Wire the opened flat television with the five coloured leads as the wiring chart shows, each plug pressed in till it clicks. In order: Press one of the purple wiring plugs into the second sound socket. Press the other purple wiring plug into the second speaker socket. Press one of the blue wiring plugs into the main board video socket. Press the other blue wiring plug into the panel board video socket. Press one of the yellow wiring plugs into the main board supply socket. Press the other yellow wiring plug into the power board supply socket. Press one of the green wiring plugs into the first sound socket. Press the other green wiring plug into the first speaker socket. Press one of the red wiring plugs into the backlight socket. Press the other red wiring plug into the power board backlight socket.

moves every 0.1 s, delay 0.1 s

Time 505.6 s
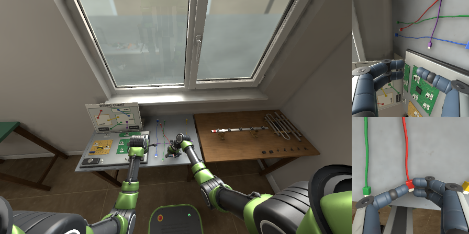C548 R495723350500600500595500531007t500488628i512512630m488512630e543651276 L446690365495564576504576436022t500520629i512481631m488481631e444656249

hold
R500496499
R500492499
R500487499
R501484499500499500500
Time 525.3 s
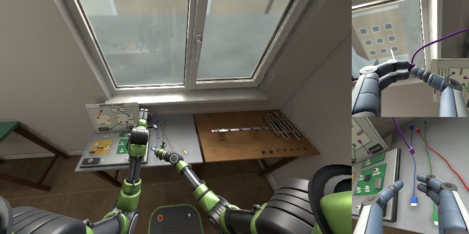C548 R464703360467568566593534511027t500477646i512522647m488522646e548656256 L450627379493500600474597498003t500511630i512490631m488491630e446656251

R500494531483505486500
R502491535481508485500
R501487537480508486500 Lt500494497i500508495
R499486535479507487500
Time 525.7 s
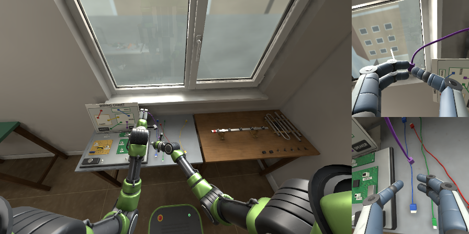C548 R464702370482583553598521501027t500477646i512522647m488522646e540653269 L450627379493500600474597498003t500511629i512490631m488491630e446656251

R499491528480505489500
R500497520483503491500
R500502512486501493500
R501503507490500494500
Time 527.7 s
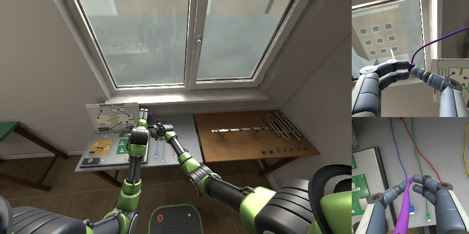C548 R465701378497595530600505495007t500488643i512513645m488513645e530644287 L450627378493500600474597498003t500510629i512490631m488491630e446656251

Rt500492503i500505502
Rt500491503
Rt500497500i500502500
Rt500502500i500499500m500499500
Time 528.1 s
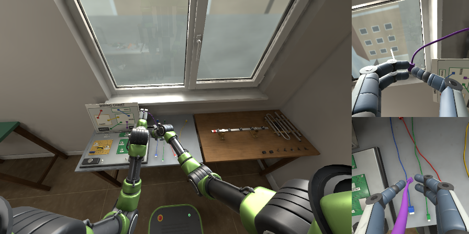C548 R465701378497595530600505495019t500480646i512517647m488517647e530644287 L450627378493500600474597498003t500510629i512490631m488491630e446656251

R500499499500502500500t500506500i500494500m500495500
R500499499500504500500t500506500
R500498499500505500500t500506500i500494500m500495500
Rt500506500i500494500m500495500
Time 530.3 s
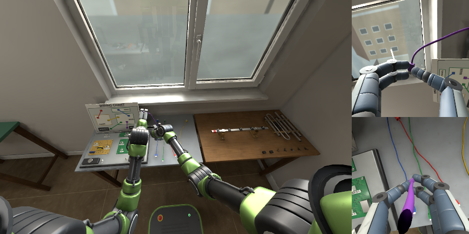C548 R465701378499595530599505490000t500495643i512512648m488498642e529644286 L450627378493500600474597498003t500510629i512490631m488491630e446656251

R513482496501501499500 L491521495
R524479490502506496500 L480530492500499496500
R532481484503512493500 L472531490501498493500
R537482482505516490500 L468529488501496489500
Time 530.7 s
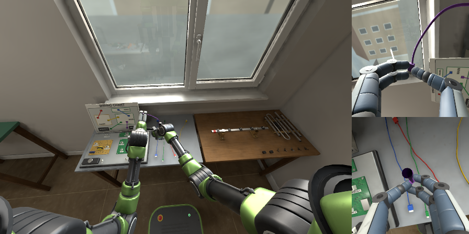C548 R468697377500595531599504489000t500495643i512512648m488498642e531646284 L448632377493500600475597498003t500510629i512490631m488491630e445656247

R538478485508518489500 L470527488502495486500
R533466493511514489500t500523487i500466480m500488492 L478525489502494484500
R527455500512510489500 L486523491503493482500
R520452502510506490500 L491522492503491481500
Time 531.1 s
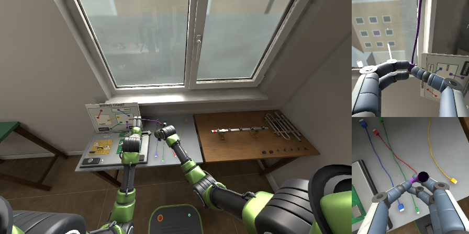C548 R481689373517591538596494471000t500495643i512512648m488498642e535650276 L438642374488500599490600499003t500510629i512490631m488491630e444656238

R517454501507504491500 L492522493503489480500
R515461497503503492500 L491524493502487480500
R515465494501502491500 L491526493501487479500
R516469492499503489500 L494530495500487479500
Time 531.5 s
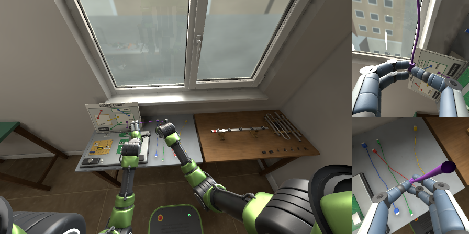C548 R486675374527586543593488466000t500494644i512512648m488498642e535650276 L435649372476500597511599502003t500510629i512490631m488491630e444656235

R517472491498504487500 L497535496499489478500
R514474493499504487500 L504537499499493477500
R510476494500503487500 L509538500498497476500
R503476497501502488500 L513536501498499475500
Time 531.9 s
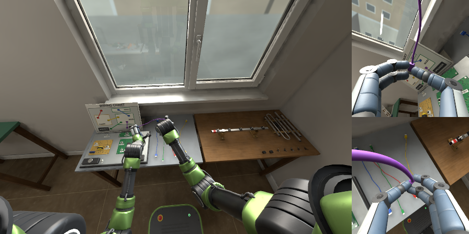C548 R491667372539582541590476463000t500494644i512512648m488498642e532649278 L434660372466508594534594504003t500510629i512490631m488491630e444656234

R499476498502502489500t500522487i500466479m500488493 L515534501497500475500
R496475499502502491500 L516532500497501474500
R494475499503501492500 L517531500497501475500
R492474499503501493500 L517531498496501475500
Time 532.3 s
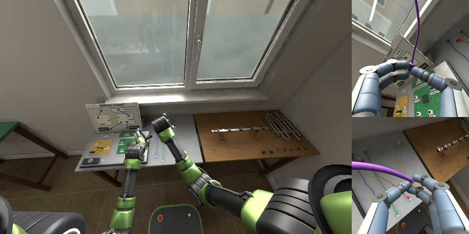C548 R491660371548577542586467461000t500494644i512512648m488498642e529647279 L437670372469518593555583502003t500510629i512490631m488491630e444656234

R491474499503501494500 L517531497495500475500
R490473500504501495500 L517533496494500475500
R489474500504501495500 L517533495493500475500
R488475500504501495500 L518532495492501476500
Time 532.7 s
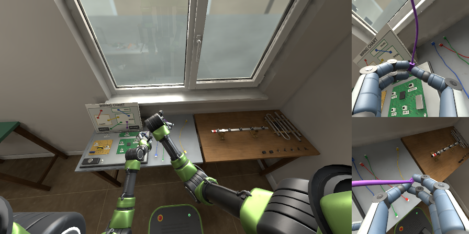C548 R488651371554572544583462459000t500494644i512512648m488498642e523644282 L443682371477532592578563498003t500510629i512490631m488491630e444656234

R486476499503501495500 L519531496492501476500
R485478498502502495500t500522488i500465478 L521528499491502476500
R485480498502502494500 L522525501491503476500
R483482498502501494500 L523520503491504477500
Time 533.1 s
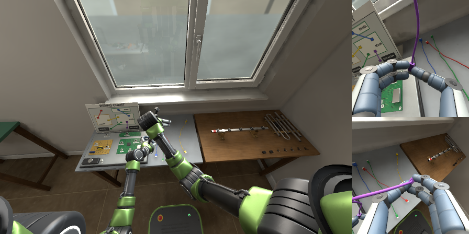C548 R485645371558568545581459457000t500494644i512512648m488498642e519642284 L449691370486543589590543494003t500510629i512490631m488491630e444656235

R483484499502501494500 L523516504491504477500
R482485499501500495500 L523511504491505478500
R483487499501500496500t500528482i500471485 L522507504492505480500
R485490498501500497500 L519504503493505483500
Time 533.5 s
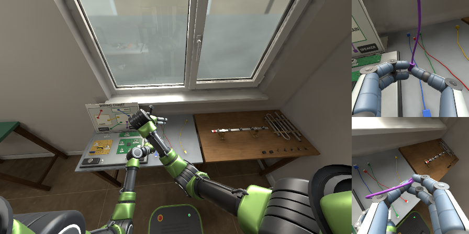C548 R479639371563562546577455455000t500494644i512511647m488497642e512637286 L457698372503554584598516486003t500510629i512490631m488491630e444656242

R488491498501500498500 L516502503495505487500
hold
R497496499 L506500501499502496500
hold
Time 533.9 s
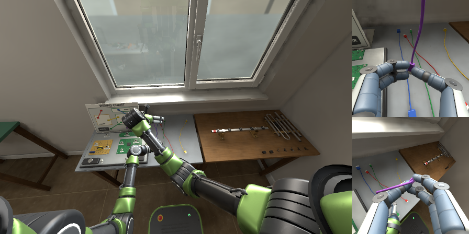C548 R475637371565561546576453455000t500495644i512513648m488498642e510635287 L461699373514557581598502481003t500510629i512490631m488491630e444656245

L502499499
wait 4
L502499499
hold
hold
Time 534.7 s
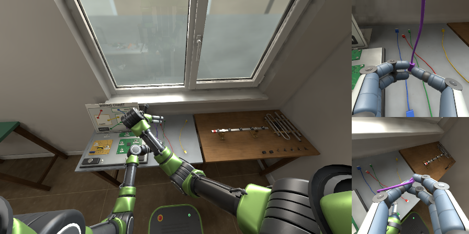C548 R475637371565561546576453455000t500495643i512513648m488498642e509635287 L462699373515557581598501481003t500510629i512490631m488491630e444656246

hold
Lm500506496
Lt500500502i500501502m500499504
Lt500523517i500479516m500477516
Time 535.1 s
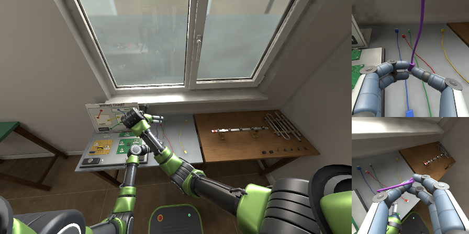C548 R475637371565561546576453455000t500495643i512513648m488498642e509635287 L462699373515557581598501481003t500510630i512490631m488491631e444656246

Lt500550519i500456519m500456519
Lt500556511i500445511m500443510
Lt500539501i500459501m500460501
Li500479497
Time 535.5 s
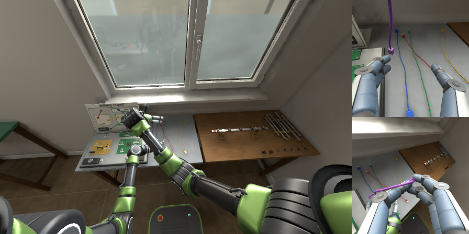C548 R475637371565561546576453455000t500495643i512513648m488498642e509635287 L462699373515557581598501481112t500566648i512437649m488436649e444656246

Lt500509497i500489497m500490497
Lt500505498
Lt500503499m500496499
L502500497500499499500t500494500i500505500m500506500
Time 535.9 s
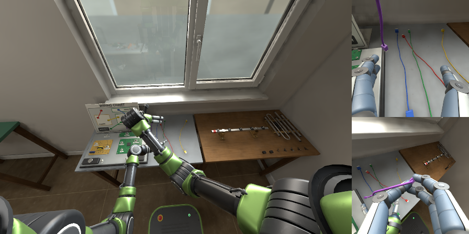C548 R475637371565561546576453455000t500495643i512513648m488498642e509635287 L462699373515557581598501481126t500574645i512427647m488427647e444656246

L505501493500497495500t500487500i500512500m500512500
L509502487500494491500i500512500m500512500
L513503479500491487500t500489499i500510499m500511499
L515505473499488483500t500488500i500511500m500511500
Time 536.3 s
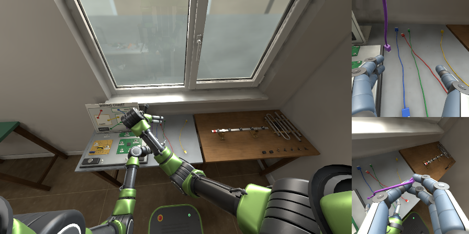C548 R475637371565561546576453455000t500495643i512513648m488498642e509635287 L464699371516557581599495484106t500562646i512439647m488439647e444656243

L513507468498486481500t500488500i500511500m500512500
L511508466497485481500t500487500i500512500m500512500
L507509467497485483500t500488500i500512500m500512500
L504509469496486485500t500488500i500512500m500512500
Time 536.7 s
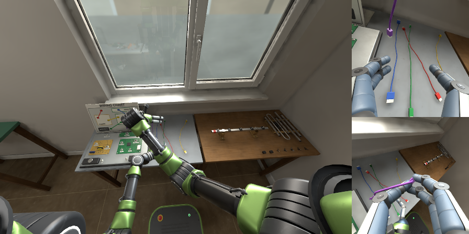C548 R475637371565560546576453455000t500495643i512513648m488498642e509635287 L467701362515556582597476499077t500547645i512453647m488454647e444656233

L502508474496488487500t500488500i500512500m500512500
L501506479497490490500t500488500i500512500m500512500
L501503487t500488500i500512500m500512500
Lt500489500i500512500m500512500
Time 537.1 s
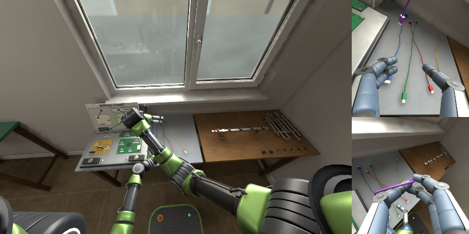C548 R475637371565561546576453455000t500495643i512513648m488498642e509635287 L468704354512557581592463513048t500532646i512467647m488468647e444655224

L501501497500499499500t500495499i500504499m500504499
Lt500499500i500501500m500501500
Lt500497499i500503499m500503499
L501499499t500486495i500512497m500512497
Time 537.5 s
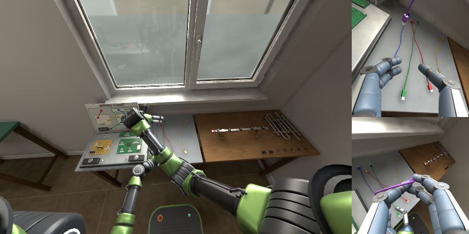C548 R475637371565561546576453455000t500495643i512513648m488498642e509635287 L468704353511557581591462514034t500525645i512474646m488475646e444655222

Lt500498500i500504500m500503500
Lt500493498i500506499m500505499
L501497502500501500500t500506503i500497502m500496502
L500491511499505500500m500497501
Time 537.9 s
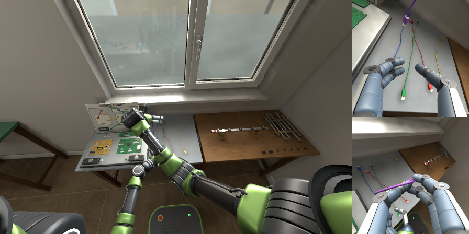C548 R475637371565561546576453455000t500495643i512513648m488498642e509635287 L468704353511557581591462514019t500517643i512481645m488481645e444655222

L499485521497509500500i500497501
L495481530494514502500
L490481534490517504500
L483485533485517506500
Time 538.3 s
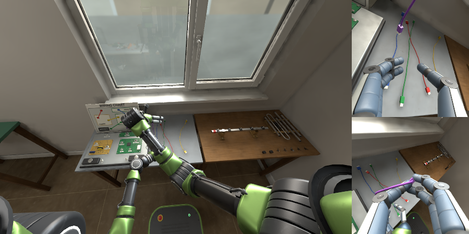C548 R475637371565560546576453455000t500495643i512513648m488498642e509635287 L467700359519560578592462506028t500523646i512478647m488478646e444656228

L478489529482515508500
L473492526480511510500
L471494525478507512500
L472494526478503513500
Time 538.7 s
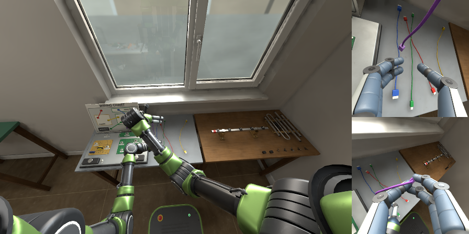C548 R475637371565561546576453455000t500495643i512513648m488498642e509635287 L460697369524576560596472498028t500523646i512478647m488478646e442656250

L477495525478501514500
L487497521481500512500
L497500516483500510500
L504502511487500508500
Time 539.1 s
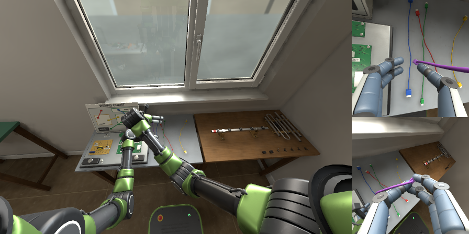C548 R475637371565561546576453455000t500495643i512513648m488498642e509635286 L454697376514590542599484502028t500523646i512478647m488478646e441652266

L507502508490500506500
L506501505
hold
hold
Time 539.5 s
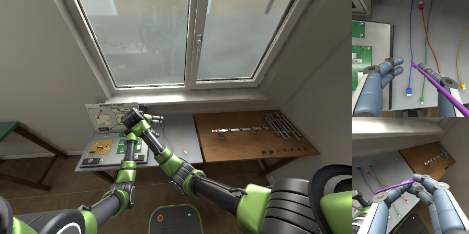C548 R475637371565561546576453455000t500495643i512513648m488498642e509635286 L455698378509594533599489503028t500523646i512478647m488478646e441650272

hold
hold
hold
hold
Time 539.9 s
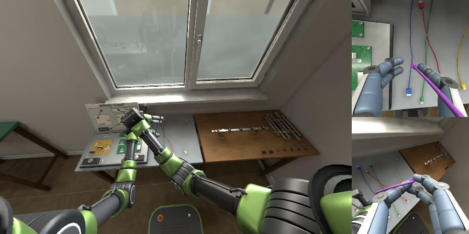C548 R475637371565560546576453455000t500495643i512513648m488498642e509635287 L455698378509594533599489503028t500523646i512478647m488478646e441650273

hold
hold
hold
hold
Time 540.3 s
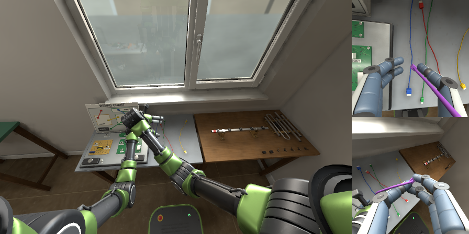C548 R475637371565561546576453455000t500495643i512513648m488498642e509635287 L455698378509594533599489503028t500523646i512478647m488478646e441650273

L502498499500503500500
L503498498500505500500
L504497498499508499500
L504498498499508499500
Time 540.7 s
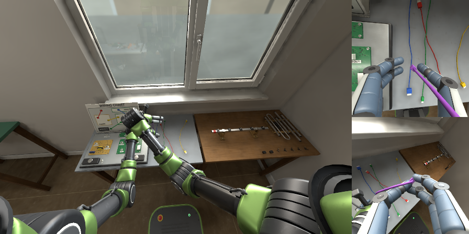C548 R475637371565561546576453455000t500495643i512513648m488498642e509635287 L456698378510594533599489500028t500523646i512478647m488478646e441650273

L503498498
L502499498500504500500
hold
hold
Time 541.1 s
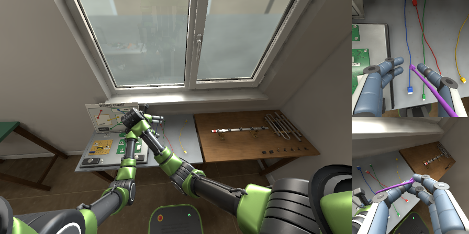C548 R475637371565561546576453455000t500495643i512513648m488498642e509635286 L456697377513594532599489493028t500523646i512478647m488478646e441649275

hold
hold
L502499498499502500500
L503498496499504499500
L503498494498506499500
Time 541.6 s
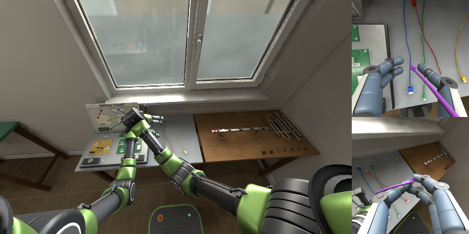C548 R475637371565561546576453455000t500495643i512513648m488498642e509635286 L456697377513594531599488492028t500523646i512478647m488478646e440649275

L503498493498507499500
hold
hold
L502499498
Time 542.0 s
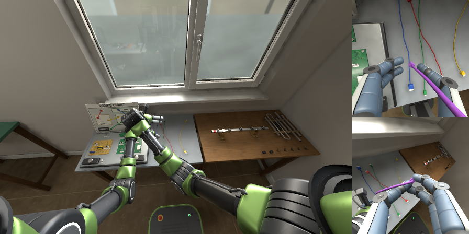C548 R475637371565561546576453455000t500495643i512513648m488498642e509635286 L457697376516594529598487486028t500523646i512478647m488478646e440649276

hold
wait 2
L502500498500498499500t500495500i500504500m500504500
L503500497499496499500i500505500
Lm500504500
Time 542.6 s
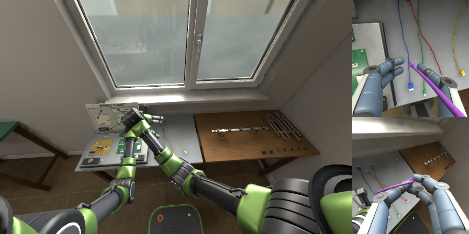C548 R475637371565561546576453455000t500495643i512513648m488498642e509635286 L458697375517594528598486487022t500520646i512481647m488481646e440649275

Lt500494498i500504499m500504499
Lt500499500i500501500m500501500
Lt500501500
hold
hold
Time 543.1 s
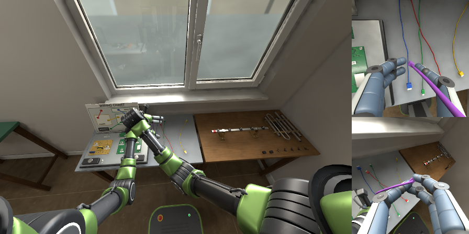C548 R475637371565561546576453455000t500495643i512513648m488498642e509635286 L458697375517595528598486489018t500518645i512483646m488483646e440649275

L502498498500498500500t500496500i500505500m500504500
L503498498500496500500
Lt500495500i500505500m500504500
Lt500495500i500505500m500504500
Lt500495500i500505500m500504500
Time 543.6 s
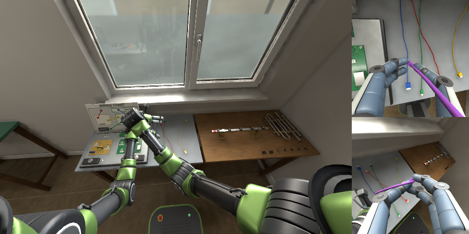C548 R475637371565561546576453455000t500495643i512513648m488498642e509635286 L458697375516595528599486492009t500513645i512488647m488487646e441650274

Lt500498500i500502500m500504500
Lt500501500i500500499m500504500
Li500500499m500504500
Lm500504500
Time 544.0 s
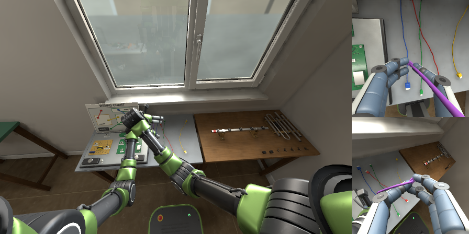C548 R475637371565561546576453455000t500495643i512513648m488498642e509635286 L458697375516595528599486493006t500512646i512488647m488491646e441650274

Lt500498499i500501500m500500499
Lt500487494i500510496m500507496
Lt500476487i500519491m500516492
Lt500471482i500525487m500521489
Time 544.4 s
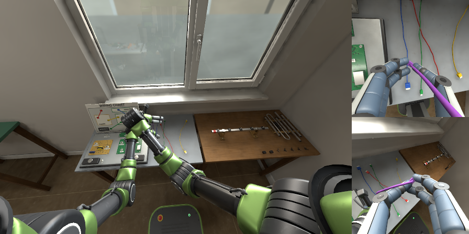C548 R475637371565561546576453455000t500495643i512513648m488498642e509635287 L458697375516595528599486493000t500509644i512489647m488497644e441650274

Lt500476485i500527486m500516491
Lt500478486i500528485m500513492
Lt500478487
hold
R503500499 L501499499500499501500
R512505502499500501500 L503498498501498501500
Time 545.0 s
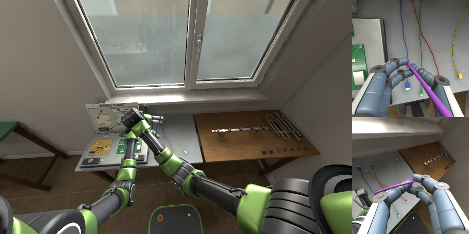C548 R475637371565561546576453455000t500495643i512513648m488498642e509635286 L458697375516595528599486493000t500506642i512488647m488502642e441650274

R524511505498501504500 L507498497501497502500
R541518508496501507500 L511497495501495503500
R555523509495502509500 L515495494501493504500t500479488i500529484
R564526508494502511500 L518494493501491504500
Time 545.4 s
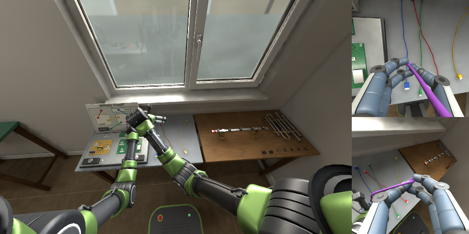C548 R480639372563563545577455455000t500495643i512513648m488498642e513637287 L460697374513595529599488495000t500506642i512488647m488502642e442650272

R569527505495502512500 L518493492501490504500
R570526501496501514500 L519491492501490503500
R571525496496501514500 L520490491502489503500
R571524491497502515500 L521489490502488503500
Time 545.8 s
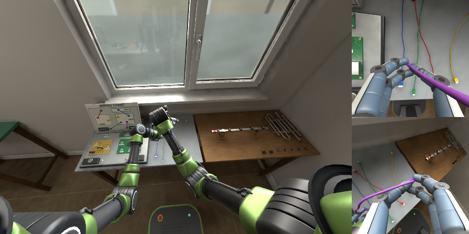C548 R500648375555573540582462456000t500495643i512513648m488498642e527644284 L464695372506595531600492505000t500506642i512488647m488502642e444652268

R571523486498502516500 L523489489502487503500
R570523481499502517500 L527489487502485503500
R566524476500501517500 L530489486502483503500
R555528475500499517500 L536492484501480504500i500530483
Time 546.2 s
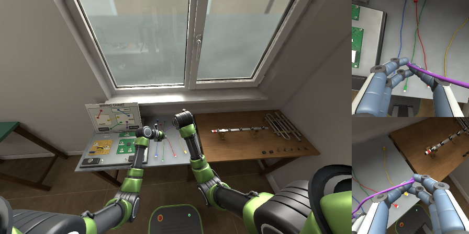C548 R524657371541584537587477456000t500495643i512513648m488498642e545653272 L472692369497594533598495521000t500506642i512488647m488502642e447654261

R542533478501498515500 L539495484500478504500
R528538484501498514500 L542496487500476505500
R518543490501499512500 L542496492501476505500
R511549495499500509500 L539495497502477505500
